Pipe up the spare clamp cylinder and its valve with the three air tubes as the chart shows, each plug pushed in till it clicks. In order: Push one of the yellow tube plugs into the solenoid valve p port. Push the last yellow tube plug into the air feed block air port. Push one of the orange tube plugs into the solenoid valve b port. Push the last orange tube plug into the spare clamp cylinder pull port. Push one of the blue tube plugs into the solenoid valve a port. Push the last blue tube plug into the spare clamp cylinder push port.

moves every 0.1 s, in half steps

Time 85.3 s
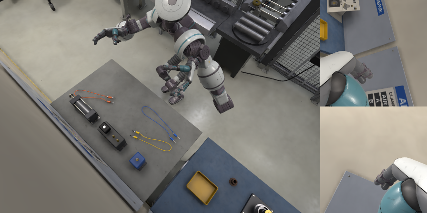C564 R421726474477490403403512522119t521486652i530630654m506630655e416813583 L522696380405496469472463589119t521513652i530370654m506370654e625779391

hold
R500496500e509510488 L500496500
R502488501e526530463 L502488501e494492498
R502478501e543538446 L502480501e491486497
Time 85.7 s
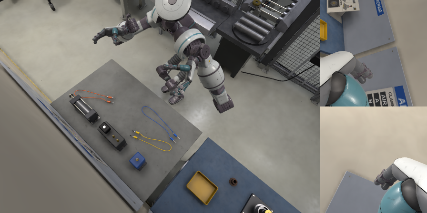C564 R421724474477490403403512522119t521486652i530630654m506630655e418815579 L522694381405496469472463589119t521513652i530370654m506370654e624778391

R501470498e551530442 L502470501e492476497
R500460500e553516443 L502460501e494466498
R502452501e552506440 L502452501e496456499
R502446501e551494436 L502444501e499448497
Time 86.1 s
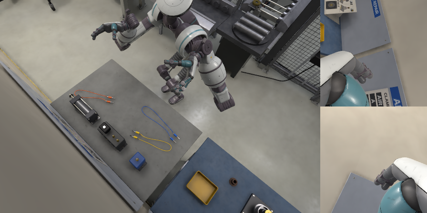C564 R421716474477490403403512521119t521486652i530630654m506630655e429819567 L522686381405496469472463589119t521513652i530370654m506370654e623771390

R500446500e545486442 L502444501499500502500e499446497
R500452500e539482457 L500452500e498454499
R500454500499502502500e537478463 L500456500e498456499
R500456500e534478472 L500458500e498460499
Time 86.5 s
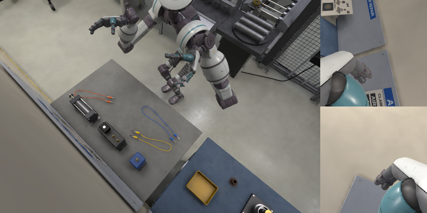C564 R421704475477490403403511522119t521486652i530630654m506630655e437814556 L523674381405495469473463589119t521513652i530370654m506370654e623760390

R500458500e531476475 L502458501e498460499
R500456500e532472471 L502456501e498458499
R500454500e533470469 L502454501e498456499
R502452501e532468471 L500454500e498456499
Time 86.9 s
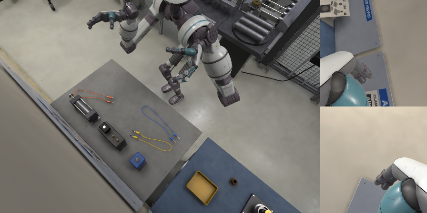C564 R421694475477490403403511522119t521486652i530630654m506630655e444808550 L523664381405495469473463589119t521513652i530370654m506370654e623751390

R502454501e533468474 L500456500e498456499
R500454500e532466478 L502454501e499456502
R500456500e535466481 L502454501e497458501
R502454501e538464478 L502454501e497458501
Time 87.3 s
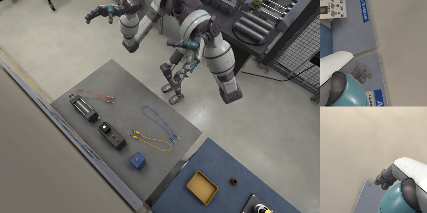C564 R422684475477490403403511522119t521486652i530630654m506630655e451800545 L523654381405495469473463589119t521513652i530370654m506370654e622741390

R502454501e541464477 L502454501e497458501
R500454500e542464479 L500456500e497458501
R500456500e544464480 L500456500e495460502
R500456500e549464477 L500456500e493462502
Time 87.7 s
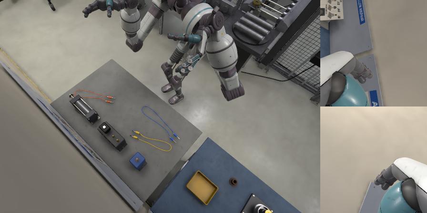C564 R422674475477489403403511522119t521486652i530630654m506630655e460792540 L523644381405495469473463589119t521513652i530370654m506370654e622732390

R500460500e555464478 L500458500e490464503
R499468497e562468482 L498466499e488472504
R496480499e564476489 L496478499e483486506
R496492499e560486482 L494490498501500498500e480496503
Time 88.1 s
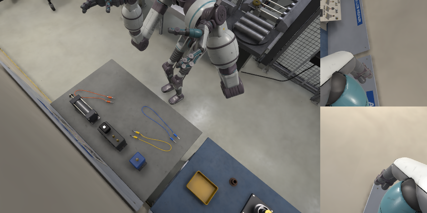C564 R421668475477490403403511522119t521486652i530630654m506630655e472785537 L523638381405495469473463589119t521513652i530370654m506370654e619727391

R494502498501500498500e548496473 L493500495e481502499
R497506497e525500477 Le490502498
Re506498489
R502494501
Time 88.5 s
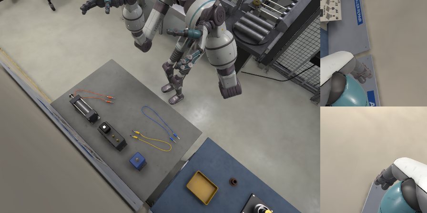C564 R421669474477490403403512522119t521486652i530630654m506630655e479785533 L522639380405496469473463589119t521513652i530370654m506370654e616728391

hold
L501498503
Li499500500m500506500
Li496500500m500535495
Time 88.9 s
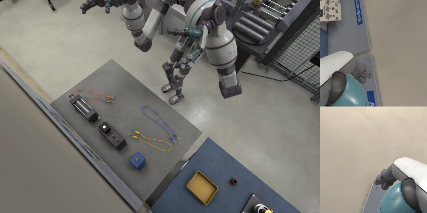C564 R421669474477490403403512522119t521486652i530630654m506630655e479785533 L522638380405496469473463589119t521514652i530370654m506371654e616728391

Li494500499m501565470
Li493500499m502561449
Lm503535448
hold
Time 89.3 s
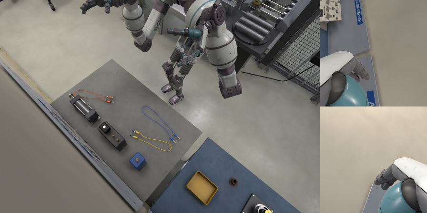C564 R421669474477490403403511522119t521486652i530630654m506630655e479785533 L522638380405496469473463589086t521514652i522371653m508444599e616727391

hold
Lm500501497
hold
Lm500500499
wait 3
Ri498500500m500484500
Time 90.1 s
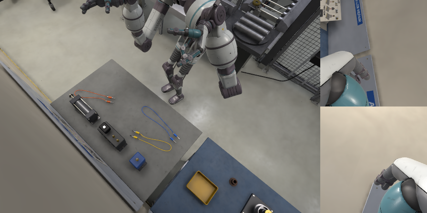C564 R421669474477490403403511522119t521486652i530630654m506630655e479784533 L522638380405496469473463589085t521514652i521371653m508445593e616727391

Ri495500500m500452488
Ri493500499m502432459
Ri494500499m503447443
Rm503476455
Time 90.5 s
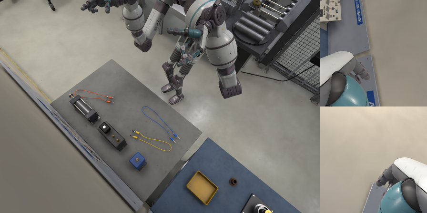C564 R421669474477490403403511522088t521486652i523629653m507560615e479784533 L522638380405496469473463589085t521514652i521371653m508445593e616727391

hold
Rm500499494
hold
hold
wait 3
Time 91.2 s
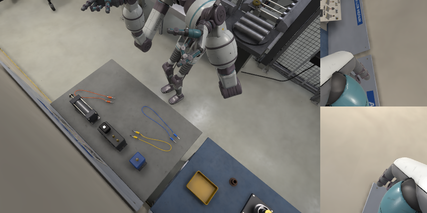C564 R421669474477490403403511522085t521486652i522629653m508555593e479784533 L522638380405496469473463589085t521514652i521371653m508445593e616727391

B501503503
B503509508
B505515514
B507520519
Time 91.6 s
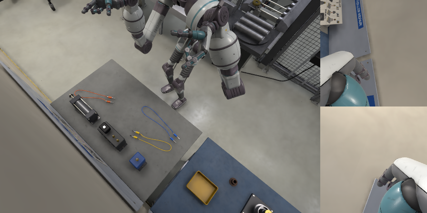C564 R424668466480490403402512519085t521486652i522629653m508555593e480784528 L528638375406496466470463588085t521514652i521371653m508445593e621727389

B508525523
B509529527
B510532530
B511534533
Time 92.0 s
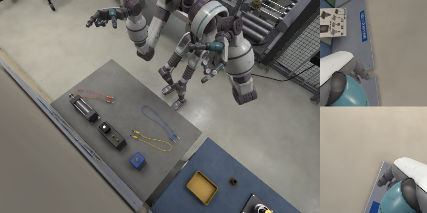C564 R435668441488490401401511510085t521486652i522629653m508555593e485784509 L546638359409495458463463585085t521514652i521371653m508445593e636727381

B511536534
B511537535
B511537534
B511535533
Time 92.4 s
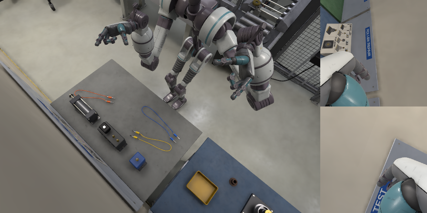C564 R452669411499490401401511500085t521486652i522629653m508555593e494784484 L570638341414496449454463581085t521514652i521371653m508445593e657727373

B511532531
B510529528
B508525524
B506521520
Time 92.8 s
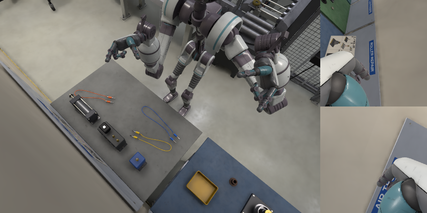C564 R466669389506490401401511492085t521486652i522629653m508555593e503784465 L590639329418496443448463577085t521514652i521371653m508445593e675727368

B505516515
B504510509
B502504504
hold
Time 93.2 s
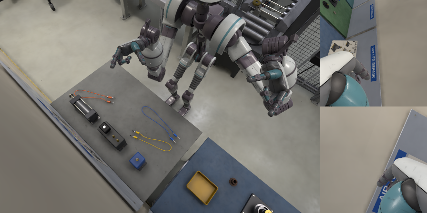C564 R471668383509490401401511490085t521486652i522629653m508555593e507784458 L597639326420495441446463576085t521514652i521371653m508445593e682727366

hold
hold
hold
hold
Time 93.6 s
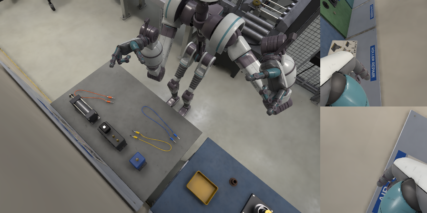C564 R471668384509490401401511490085t521486652i522629653m508555593e507784458 L596638327420495440446463576085t521514652i521371653m508445593e682727367

hold
hold
hold
hold
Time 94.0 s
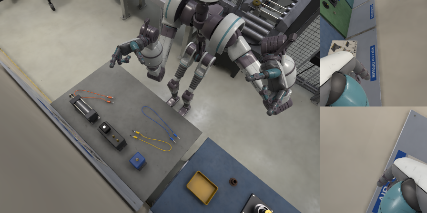C564 R470668384509490401401511490085t521486652i522629653m508555593e507784458 L596638327420496441446463576085t521514652i521371653m508445593e682727366

hold
hold
hold
hold
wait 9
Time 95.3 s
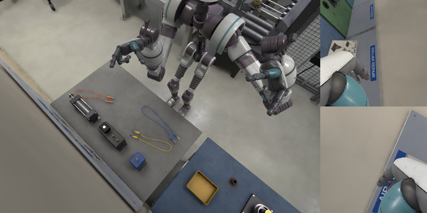C564 R470668384509490401401511490085t521486652i522629653m508555593e507784458 L596638326420496440446463576085t521514652i521371653m508445593e682727366

L482528502501504496500t500499500i500508502
L464556506503508492500t500495501i500512502
L449576507502512488500t500492501i500513501
L442582506504516484500t500491501i500511500
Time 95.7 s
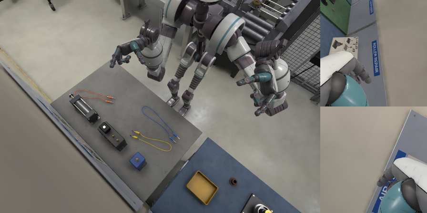C564 R471668384509490401401511490085t521486652i522629653m508555593e507784458 L589648328417500445448465578074t522509653i522383655m508445593e679735367

L440588506504518482500t500490500i500510500e492550516
L442588508505518481500t500490500i500506500
L443590509505518481500t500489500i500505500
L442588508502518482500t500494500
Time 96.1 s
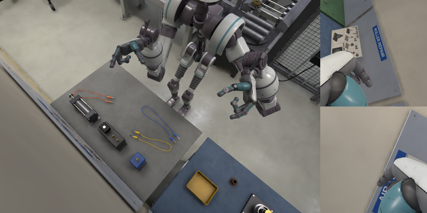C564 R471668384509490401401511490085t521486652i522629653m508555593e507784458 L576668330411514456454469583056t522496653i522393654m508445593e677745371

L440590508502518482500t500495500
L440588508502518482500i500503500e503528520
L440588508501518481500t500494500i500507500m500500497
L442588508501518481500t500498500i500499500m500501500
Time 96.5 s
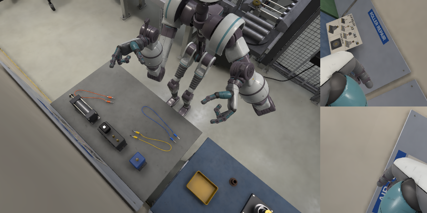C564 R470668384509490401401511490085t521486652i522629653m508555593e507784458 L563688332409527468462474589048t522490653i522397654m508445592e677753375

L440588508501518481500i500497500m500500501
L440588506501518481500
L440588508501520481500e504504506
L440588508499518480500
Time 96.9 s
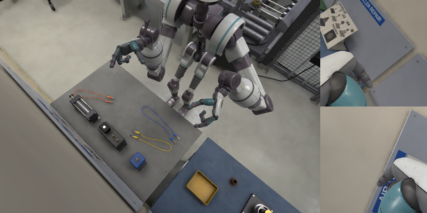C564 R470669384509490401401511490085t521486652i522629653m508555593e507784458 L550708334410540481471478593049t522489653i522394654m508445593e677756377

L440588506499518480500
L440588508498518482500
L438588507498518482500
L438588507496518482500
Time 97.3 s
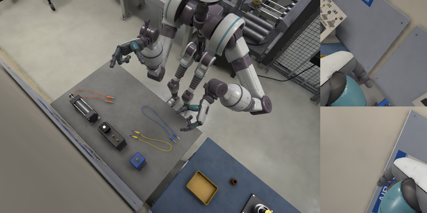C564 R471668384509490401401511490085t521486652i522629653m508555593e507784458 L537728337415552492481483597049t522489653i522394654m508445593e674758376

L438588507496518482500e472514494
L438588507496518482500e469518493
L440588506495518483500e462524494
L438590507495516483500e457528495
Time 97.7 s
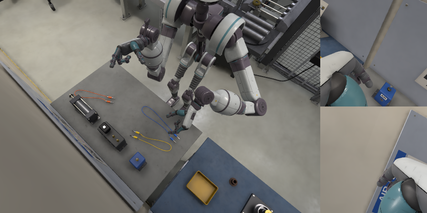C564 R470669384509490401401512490085t521486652i522629653m508555593e507785458 L524748339422563502493488599049t522489653i522394654m508445593e667762375

L438588507494516483500
L437586509494518483500
L437592509494518483500
L438588507492518482500
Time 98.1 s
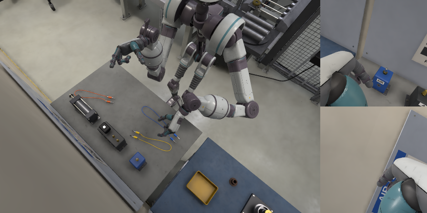C564 R470669384509490401401511490085t521486652i522629653m508555593e507784458 L510767341432573508505493600049t522489653i522394654m508445593e656769374

L438590507492518482500e448524498
L438588507491516484500e447522500
L437588509491516484500e446524501
L442584508492516486500e445522503
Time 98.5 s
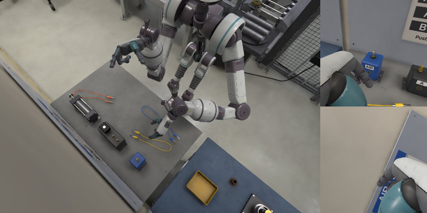C564 R471668384509490401401511490085t521486652i522629653m508555593e507784458 L497787343443582512517498598049t522489653i522394654m508445593e644774374

L449574507493512489500e455522507
L460558504494508493500e463520508
L478532502e481512506
L493512502
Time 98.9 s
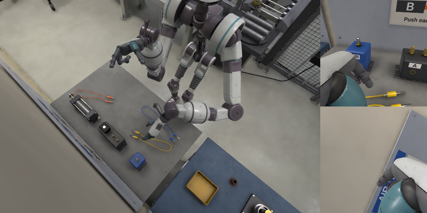C564 R470669384509490401401512490085t521486652i522629653m508555593e507785458 L489800345449585513524500597049t522489653i522394654m508445593e637778376

hold
hold
hold
hold
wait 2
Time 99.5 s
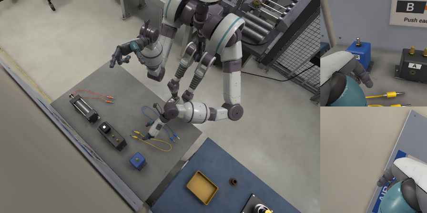C564 R471668384509490401401511490085t521486652i522629653m508555593e507784458 L489800345449585512524500597049t522489653i522394654m508445593e637778376

hold
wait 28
L497502503
L480514518
L461526537
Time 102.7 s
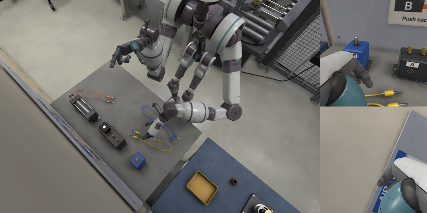C564 R471668383509490401401511490085t521486652i522629653m508555593e507784458 L486802347449585513524500597049t522489653i522394654m508445593e635779377

L450538543501502498500
L451542540e459524519
L466540528
L480532514
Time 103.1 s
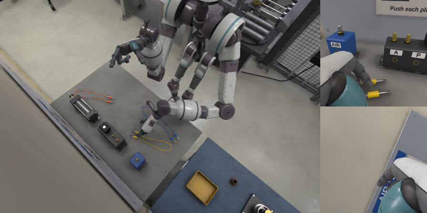C564 R470669384509490401401512490085t521486652i522629653m508555593e507784458 L478810355450585513525499597049t522489653i522394654m508445593e626784381

L489520496
L492506482
L493500474
L490500475
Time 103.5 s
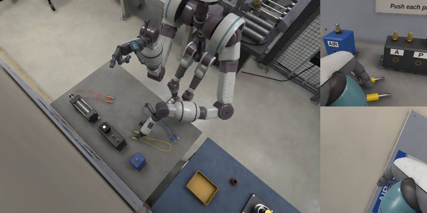C564 R471668384509490401401511490085t521486652i522629653m508555593e507784458 L476812351450585513525499597049t522489653i522394654m508445593e624785381

L491500473
L494498476t500499499i500503497
L500496487t500495494i500507491
L504492500t501490486i501509486
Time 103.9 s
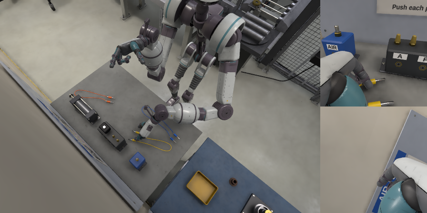C564 R470669384509490401401511490085t521486652i522629653m508555593e507784458 L475811347450585513525499597044t522487651i522399650m508445593e623784380

Lt502489482i503509485
L502498501t502492487i503508490
Lt501493493i502509495
Lt500493498i501510499
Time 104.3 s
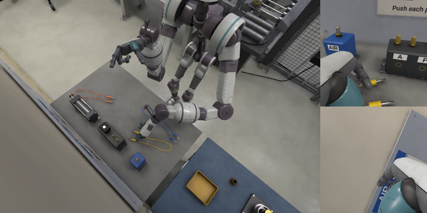C564 R470669384509490401401511490085t521486652i522629653m508555593e507784458 L475811348450585513525500597023t524473633i525413635m508445593e623784380

Lt500491499i500505500
Lt500494500i500505500
Lt500498500
L500502500i500502500
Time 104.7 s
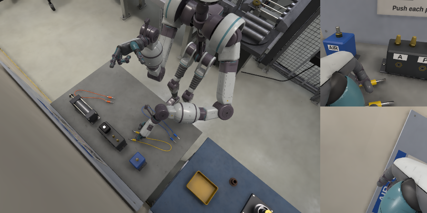C564 R471668384509490401401511490085t521486652i522629653m508555593e507784458 L475811348450585513525500597014t524467633i526419635m508445593e623784380

L500516500t500499500
L500532500t500501500i500501500e505504504
L500538500t501498499i501504499m500500498
L500532500t500499500i500501500m500500499
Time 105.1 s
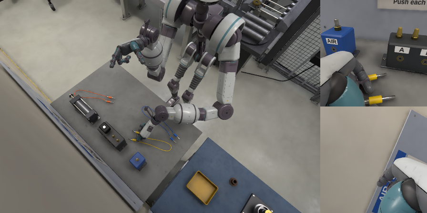C564 R470668384509490401401511490085t521486652i522629653m508555593e507784458 L475817347450585513525499597012t524466633i526421635m508445592e624785381

L502520501t500497499i500502499m500500499
L502510501t499499500i499498500m500500501
Lt498498501i500503501
Lt498497501
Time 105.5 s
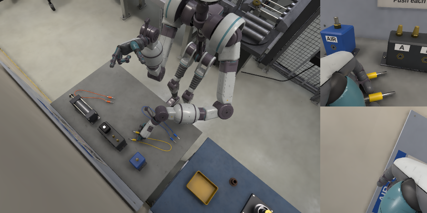C564 R471668384509490401401511490085t521486652i522629653m508555593e507784458 L475817348449585513525500597009t526464632i526422635m508446593e624785381

Lt498496501i500504501
Li501505500
Li501505500
Lt498497500i500505500
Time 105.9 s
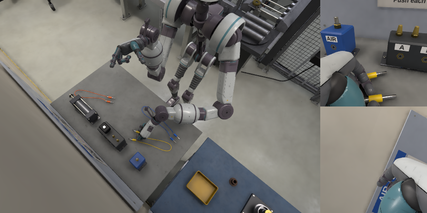C564 R471668384509490401401511490085t521486652i522629653m508555593e507784458 L475817348449585513525499597003t526460632i527428635m508445593e624785381

Lt498497501i500505501
Lt499500501i500499500
L499510497t499498499i501503498m500500499
Lt499494498i501506497m500500496
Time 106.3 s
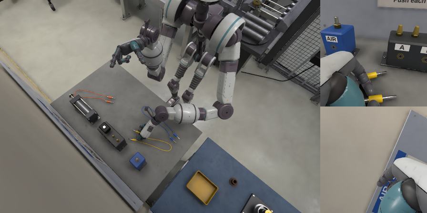C564 R471668384509490401401511490085t521486652i522629653m508555593e507784458 L475817348449585513525499597001t526460632i528430635m508445592e624785381

Lt499491497i501509496
Lm500500496
Lm500500496
Lm500500496
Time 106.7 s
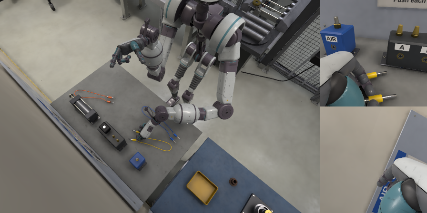C564 R471668384509490401401511490085t521486652i522629653m508555593e507784458 L475818348449585513525499597000t526459632i527431635m509445587e624785381

Lm500500496
hold
Lm500500496
hold
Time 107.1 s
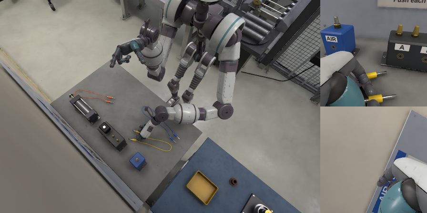C564 R471668384509490401401511490085t521486652i522629653m508555593e507784458 L475818348449585513525499597000t526459632i527431635m509445582e624785381

Lm500500496
hold
hold
hold
hold
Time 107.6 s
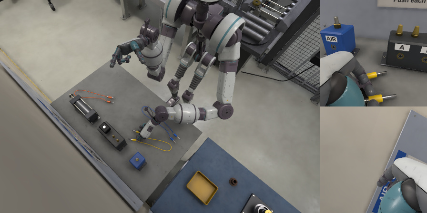C564 R471668384509490401401511490085t521486652i522629653m508555593e507784458 L475818348449585513525499597000t526459632i527431635m509445579e624785381

hold
hold
L498490499
L498472499500498500500
